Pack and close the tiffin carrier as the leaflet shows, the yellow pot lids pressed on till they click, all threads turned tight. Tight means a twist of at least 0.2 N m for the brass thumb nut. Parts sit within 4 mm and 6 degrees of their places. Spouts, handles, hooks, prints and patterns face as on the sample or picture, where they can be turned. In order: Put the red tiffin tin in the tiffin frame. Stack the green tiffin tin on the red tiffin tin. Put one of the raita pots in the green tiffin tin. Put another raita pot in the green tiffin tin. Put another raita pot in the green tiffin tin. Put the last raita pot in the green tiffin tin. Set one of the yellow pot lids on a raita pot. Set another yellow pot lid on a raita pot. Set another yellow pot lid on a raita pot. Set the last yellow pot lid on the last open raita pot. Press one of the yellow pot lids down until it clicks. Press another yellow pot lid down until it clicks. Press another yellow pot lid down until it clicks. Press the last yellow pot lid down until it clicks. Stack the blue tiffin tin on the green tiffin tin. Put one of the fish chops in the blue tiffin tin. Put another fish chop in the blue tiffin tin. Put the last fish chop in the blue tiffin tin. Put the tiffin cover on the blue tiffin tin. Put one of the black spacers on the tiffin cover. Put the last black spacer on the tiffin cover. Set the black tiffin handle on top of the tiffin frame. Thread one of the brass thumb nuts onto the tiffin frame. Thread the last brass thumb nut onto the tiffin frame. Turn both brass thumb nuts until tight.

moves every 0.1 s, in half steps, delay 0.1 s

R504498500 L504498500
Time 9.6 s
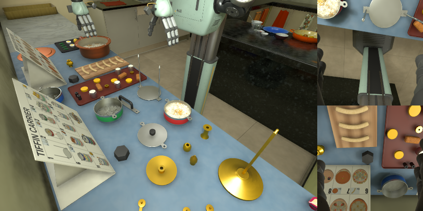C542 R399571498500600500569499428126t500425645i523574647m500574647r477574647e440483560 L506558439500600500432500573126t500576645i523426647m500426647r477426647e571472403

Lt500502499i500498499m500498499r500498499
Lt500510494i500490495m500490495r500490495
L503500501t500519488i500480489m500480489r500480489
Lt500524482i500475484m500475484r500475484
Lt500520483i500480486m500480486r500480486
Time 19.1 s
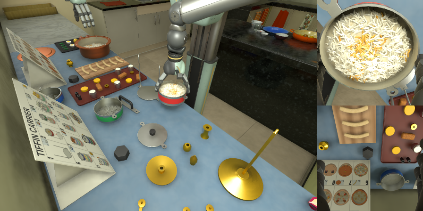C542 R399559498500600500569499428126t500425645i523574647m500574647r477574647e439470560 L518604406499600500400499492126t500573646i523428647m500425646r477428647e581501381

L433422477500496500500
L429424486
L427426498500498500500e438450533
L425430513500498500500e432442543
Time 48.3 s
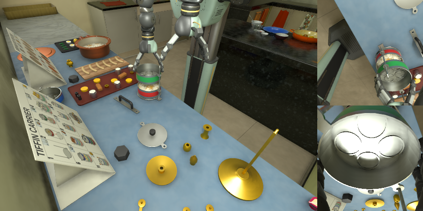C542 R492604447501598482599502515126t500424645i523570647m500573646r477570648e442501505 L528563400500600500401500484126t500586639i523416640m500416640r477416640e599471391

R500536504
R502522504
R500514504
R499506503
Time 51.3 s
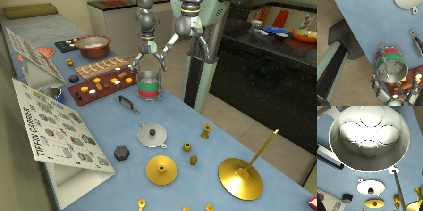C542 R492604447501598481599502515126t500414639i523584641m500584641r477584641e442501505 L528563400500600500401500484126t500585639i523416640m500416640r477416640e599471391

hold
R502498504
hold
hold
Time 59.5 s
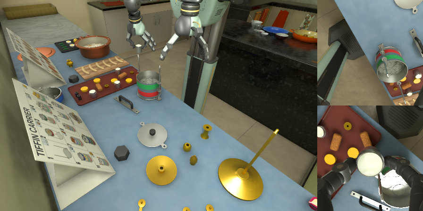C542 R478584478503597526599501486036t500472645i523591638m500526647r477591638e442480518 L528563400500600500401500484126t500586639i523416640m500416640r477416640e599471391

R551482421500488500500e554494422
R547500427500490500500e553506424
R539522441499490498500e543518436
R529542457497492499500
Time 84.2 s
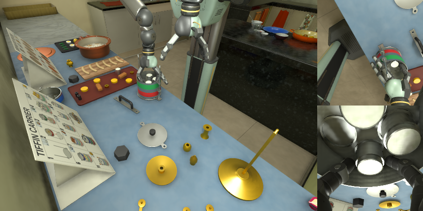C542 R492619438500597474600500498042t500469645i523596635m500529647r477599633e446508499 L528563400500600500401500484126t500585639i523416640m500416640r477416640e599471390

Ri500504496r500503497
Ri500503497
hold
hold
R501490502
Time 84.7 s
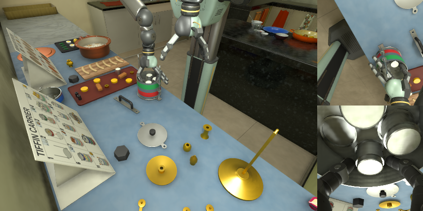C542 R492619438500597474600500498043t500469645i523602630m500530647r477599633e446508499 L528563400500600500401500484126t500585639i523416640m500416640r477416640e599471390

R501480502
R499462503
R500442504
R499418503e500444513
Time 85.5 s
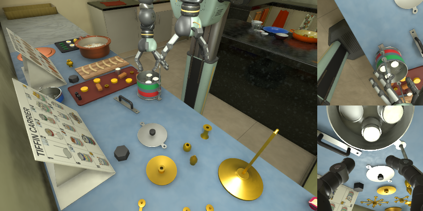C542 R490595438498597475600502503043t500469645i523602629m500530647r477599632e446491504 L528563400500600500401500484126t500585639i523416640m500416640r477416640e599471391

R432436538513474511500e491450550
R421458551513472511500e486462555
R416478558513472511500
R418496566515472510500
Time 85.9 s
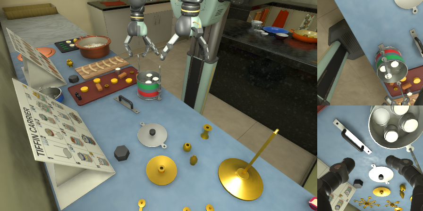C542 R476580446495598483597509523043t500469645i523602629m500530647r477599632e444479516 L528563400500600500401500484126t500586639i523416640m500416640r477416640e599471391

R422510571515472510500
R428522574515470510500
R435532578515470510500e485504540
R442540578516472509500e487508534
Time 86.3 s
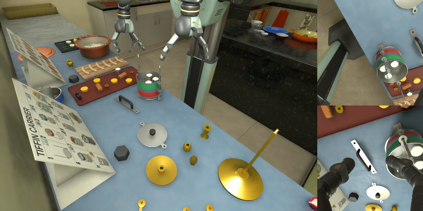C542 R458582461490599492589513545043t500469645i523602629m500530647r477599632e439478528 L527563400500600500401500484126t500586639i523416640m500416640r477416640e599471390

R446546581515472508500
R452552580515470508500e475544534
R458558579517470507500e476548527
R466568577517472507500e477556521
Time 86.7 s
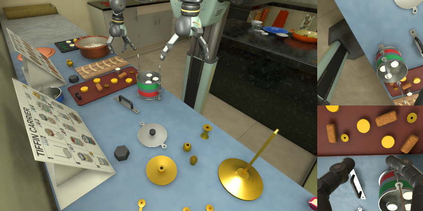C542 R446592478485599501576511565043t500469645i523602629m500530647r477599632e435483537 L528563400500600500401500484126t500586639i523416640m500416640r477416640e599471391

R472572571516472505500e479562520
R480576565516474505500
R484578556515476503500e488558499
R492570540511484503500e488566502
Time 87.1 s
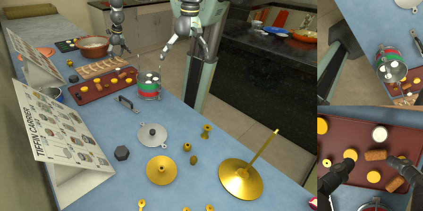C542 R439608494480598510560504580043t500469645i523602629m500530647r477599632e430495541 L527563400500600500401500484126t500586639i523416640m500416640r477416640e599471390

R496560527505492502500
R500542513503496501500
R500526504e499526494
R503510501e499518498
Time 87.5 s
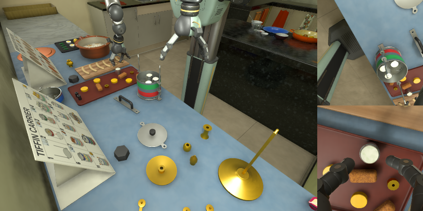C542 R437622500478597514553500585043t500469645i523602629m500530647r477599632e428506541 L527563400500600500401500484126t500585639i523416640m500416640r477416640e599471390

hold
hold
R501498502
R501500502t500498500m500502500
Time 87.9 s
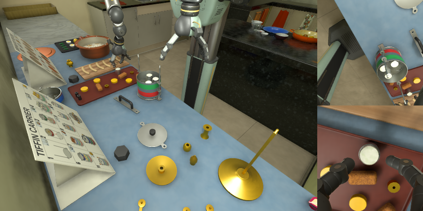C542 R437623500478597514553500585043t500469645i523602629m500530647r477599632e428508541 L527563400500600500401500484126t500586639i523416640m500416640r477416640e599471390

R498510501t500495500m500504500
R498524501
R500538500e498536496 Le496500502
R501544502498500501500e499548503 Le496500502
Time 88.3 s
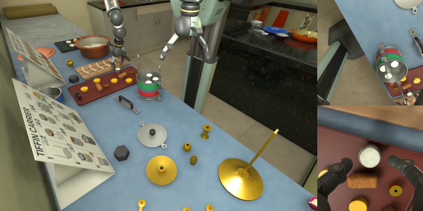C542 R437627500478597514553500585050t500465645i523602629m500533647r477599632e428510541 L527563400500600500401500484126t500585639i523416640m500416640r477416640e599471390

R500536504t500499500e501536502
R499522503e500520500
hold
hold
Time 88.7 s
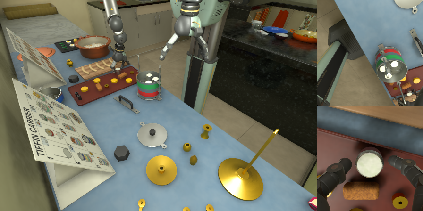C542 R437634500478597513553500585051t500464645i523602629m500533647r477599632e428517541 L527563400500600500401500484126t500586639i523416640m500416640r477416640e599471391

hold
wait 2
R502500499
hold
hold
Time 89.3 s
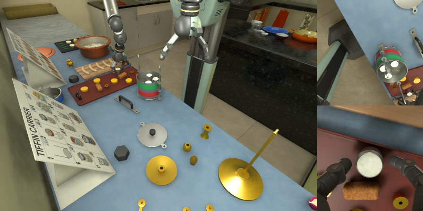C542 R437634500478597513553501585051t500464645i523602629m500533647r477599632e428518541 L527563400500600500401500484126t500585639i523416640m500416640r477416640e599471391

hold
Rt500503500m500497500
Rt500507500m500493500
Rt500510500m500490500
Rt500512500m500489500
Rt500503500i500498502m500495499r500503498
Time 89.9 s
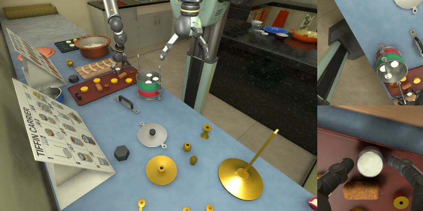C542 R437634500478597513553501585041t500469645i523602629m500528647r477599632e428518541 L527563400500600500401500484126t500585639i523416640m500416640r477416640e599471391

Rt500502499i500496503m500496498r500500499
R501494502i500495504m500495498r500499501
R501486502t500504499i500494505m500493499r500496503
R502470499t500505499m500494499r500494505
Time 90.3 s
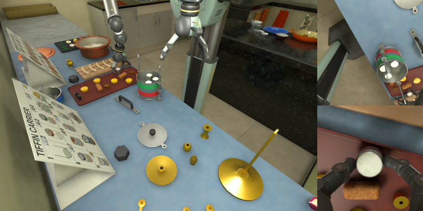C542 R437634500478597513553501585036t500471645i523599632m500525646r477599632e428518541 L527563400500600500401500484126t500586639i523416640m500416640r477416640e599471391

R503454494500498500500i500496503r500496503
R507436478500494500500i500495504r500496503
R513420457500488500500
R521416441500484500500
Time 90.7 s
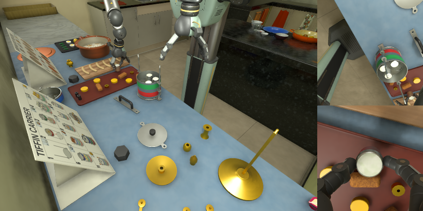C542 R437622496478597512550501587035t500472645i523594636m500525647r477594636e428510541 L527563400500600500401500484126t500586639i523416640m500416640r477416640e599471391

R525418432500484500500e516440441
R530424428500482500500e527428427
R537426428500480500500e530434432
R545430431500482500500e537434433
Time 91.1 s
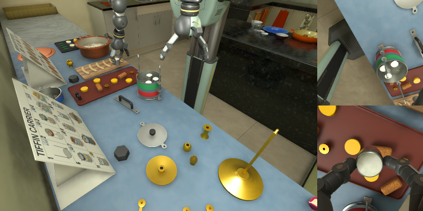C542 R443605481476597509538501593035t500472645i523592638m500525647r477593637e433496528 L527563400500600500401500484126t500585639i523416640m500416640r477416640e599471391

R549432431500482500500e545434431
R555438432500482500500e551434434
R560442434500482500500e551444439
R565448436500482500500e549460442
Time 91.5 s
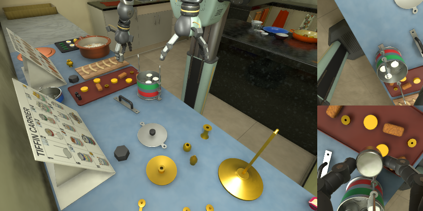C542 R453593467475597506526501597035t500472645i523591638m500525647r477593637e441484517 L527563400500600500401500484126t500585639i523416640m500416640r477416640e599471391

R575454440499480498500e555460446
R580466446499480498500e565460443
R585478450500482500500e562476442
R580500462500486500500e548500445
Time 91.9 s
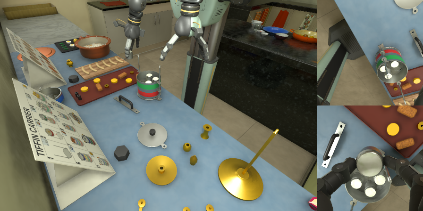C542 R469583454474597503512501599035t500472645i523591638m500525647r477593637e454474504 L527563400500600500401500484126t500586639i523416640m500416640r477416640e599471391

R566522474500488500500
R544546485497492499500
R523566497497494499500
R510572502
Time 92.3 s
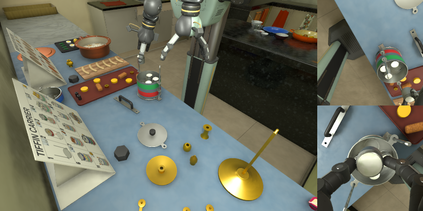C542 R483588447474597500503500600035t500472645i523591638m500525647r477593637e462477493 L528563399500600500401500484126t500586639i523416640m500416640r477416640e599471391

R504570503e496558475
R500554504500500500500e493550483
R502534504
R502518504
